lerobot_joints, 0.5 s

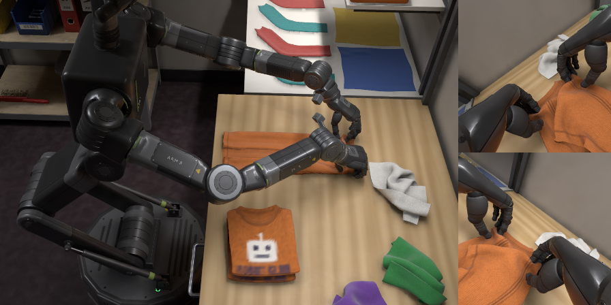R joints 69 14 -59 54 53 -52 21, 692 -59 818, 1 21 -98, 96 26 6, 20, tips 15 27 124, 21 63 125, 4 61 126, -12 60 122, -28 61 109. L joints 65 12 -49 54 47 -55 17, 694 68 819, 0 -21 -98, -97 25 -6, 14, tips 15 -30 125, 21 -57 126, 4 -61 126, -12 -63 122, -28 -63 109. Torso joints 248. Base. Camera 388 -1111 2009, -3 68 -74, 100 5 0
{"right_j1.pos": 68.8, "right_j2.pos": 13.9, "right_j3.pos": -58.5, "right_j4.pos": 53.9, "right_j5.pos": 52.7, "right_j6.pos": -51.6, "right_j7.pos": 21.4, "right_grip.pos": 21, "right_thumb_x.pos": 14.6, "right_thumb_y.pos": 27.1, "right_thumb_z.pos": 124.1, "right_index_x.pos": 21.2, "right_index_y.pos": 63.4, "right_index_z.pos": 125.2, "right_middle_x.pos": 3.8, "right_middle_y.pos": 61.1, "right_middle_z.pos": 125.6, "right_ring_x.pos": -12.5, "right_ring_y.pos": 60.4, "right_ring_z.pos": 121.9, "right_little_x.pos": -27.7, "right_little_y.pos": 61.2, "right_little_z.pos": 109.0, "left_j1.pos": 65.4, "left_j2.pos": 12.3, "left_j3.pos": -48.8, "left_j4.pos": 53.7, "left_j5.pos": 47.3, "left_j6.pos": -55.1, "left_j7.pos": 17.0, "left_grip.pos": 15, "left_thumb_x.pos": 15.2, "left_thumb_y.pos": -29.7, "left_thumb_z.pos": 125.0, "left_index_x.pos": 21.2, "left_index_y.pos": -56.8, "left_index_z.pos": 126.1, "left_middle_x.pos": 3.9, "left_middle_y.pos": -61.0, "left_middle_z.pos": 125.7, "left_ring_x.pos": -12.1, "left_ring_y.pos": -63.3, "left_ring_z.pos": 121.5, "left_little_x.pos": -27.9, "left_little_y.pos": -63.1, "left_little_z.pos": 109.4, "t1.pos": 248.0, "forward.pos": 0.0, "left.pos": 0.0, "turn_left.pos": 0.0}

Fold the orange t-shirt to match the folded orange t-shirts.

{"right_j1.pos": 67.8, "right_j2.pos": 15.0, "right_j3.pos": -58.6, "right_j4.pos": 56.2, "right_j5.pos": 51.8, "right_j6.pos": -51.8, "right_j7.pos": 22.7, "right_grip.pos": 0, "right_thumb_x.pos": 14.7, "right_thumb_y.pos": 35.2, "right_thumb_z.pos": 124.2, "right_index_x.pos": 21.2, "right_index_y.pos": 54.8, "right_index_z.pos": 125.3, "right_middle_x.pos": 3.8, "right_middle_y.pos": 50.9, "right_middle_z.pos": 124.8, "right_ring_x.pos": -12.6, "right_ring_y.pos": 48.7, "right_ring_z.pos": 122.0, "right_little_x.pos": -27.8, "right_little_y.pos": 51.8, "right_little_z.pos": 109.1, "left_j1.pos": 64.3, "left_j2.pos": 13.1, "left_j3.pos": -48.9, "left_j4.pos": 55.6, "left_j5.pos": 46.7, "left_j6.pos": -55.3, "left_j7.pos": 17.9, "left_grip.pos": 0, "left_thumb_x.pos": 14.7, "left_thumb_y.pos": -35.2, "left_thumb_z.pos": 125.0, "left_index_x.pos": 21.2, "left_index_y.pos": -46.9, "left_index_z.pos": 124.3, "left_middle_x.pos": 3.8, "left_middle_y.pos": -51.1, "left_middle_z.pos": 125.7, "left_ring_x.pos": -12.1, "left_ring_y.pos": -54.1, "left_ring_z.pos": 121.7, "left_little_x.pos": -27.1, "left_little_y.pos": -51.3, "left_little_z.pos": 109.5, "t1.pos": 247.6, "forward.pos": 0.0, "left.pos": -0.1, "turn_left.pos": 0.0}
